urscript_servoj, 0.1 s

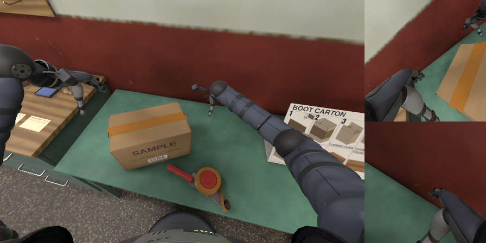R joints 54 20 -59 68 22 -71 61, 691 -164 881, 0 0 -100, 95 -30 0, 96, tips 15 -30 113, 21 123 113, 4 123 114, -13 124 110, -29 120 89. L joints 35 54 -10 119 60 -94 18, 503 315 1102, 0 0 -100, -97 24 0, 96, tips 15 12 123, 21 -105 124, 4 -106 125, -13 -107 122, -28 -105 102. Torso joints 758. Base. Head 0 52. Camera 125 0 1462, 62 0 -79, 0 -100 0
servoj([0.9508, 0.3571, -1.0341, 1.1823, 0.3812, -1.2394, 1.0575]) # right
rq_move(0) # right
set_thumb([0.015, -0.030, 0.113]) # right
set_index([0.021, 0.123, 0.113]) # right
set_middle([0.004, 0.123, 0.114]) # right
set_ring([-0.013, 0.124, 0.110]) # right
set_little([-0.029, 0.120, 0.089]) # right
servoj([0.6060, 0.9351, -0.1672, 2.0710, 1.0542, -1.6438, 0.3191]) # left
rq_move(0) # left
set_thumb([0.015, 0.012, 0.123]) # left
set_index([0.021, -0.105, 0.124]) # left
set_middle([0.004, -0.106, 0.125]) # left
set_ring([-0.013, -0.107, 0.122]) # left
set_little([-0.028, -0.105, 0.102]) # left
set_torso([0.758])
set_base([0.000, 0.000, 0.0000])
set_head([0.0005, 0.9076])

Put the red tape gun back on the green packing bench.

servoj([0.9366, 0.3895, -1.0358, 1.2311, 0.4022, -1.2236, 1.0204]) # right
set_middle([0.004, 0.122, 0.115]) # right
servoj([0.6064, 0.9352, -0.1674, 2.0723, 1.0541, -1.6445, 0.3201]) # left
set_index([0.022, -0.106, 0.124]) # left
set_middle([0.004, -0.107, 0.125]) # left
set_base([0.000, 0.000, -0.0002])
set_head([0.0018, 0.9059])
